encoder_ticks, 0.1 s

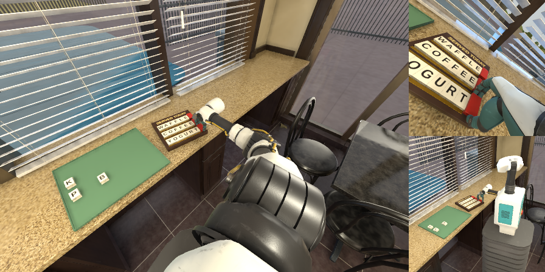R joints 7 53 72 46 -49 11, 439 -635 43, 0 0 -100, 92 -39 0, 47, tips 15 16 124, 24 78 126, 6 78 125, -10 43 56, -22 42 51. Torso joints 442. Base. Head -56 46. Camera 36 -74 676, 39 -57 -72, -83 -56 0
2131,2653,2866,2572,1485,2172,47,15,16,124,24,78,126,6,78,125,-10,43,56,-22,42,51,442,0,0,2048,1411,2570

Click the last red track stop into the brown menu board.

2131,2653,2866,2572,1485,2172,49,15,14,124,24,80,126,6,80,125,-10,43,56,-21,41,51,442,0,0,2048,1412,2569
